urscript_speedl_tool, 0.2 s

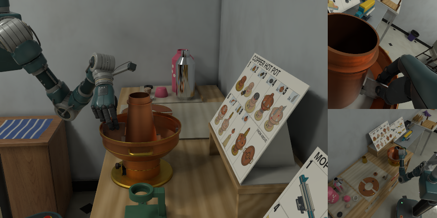R -170 438 1050, 17 98 -4, -2 -3 -100, 0, tips 15 39 124, 23 52 125, 7 53 125, -11 43 56, -22 42 51. Base. Camera 623, 0 34 94, 100 1 0

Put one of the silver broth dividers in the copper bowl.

speedl(in_tool([0.000, 0.000, 0.000, 0.00, 0.00, 0.00]), a=5)
rq_move(255)
set_thumb([-0.003, -0.078, 0.029])
set_index([0.010, 0.046, 0.016])
set_middle([0.007, 0.037, 0.017])
set_ring([0.000, 0.000, 0.000])
set_little([0.000, 0.000, 0.000])
set_base([0.000, 0.000, 0.00])
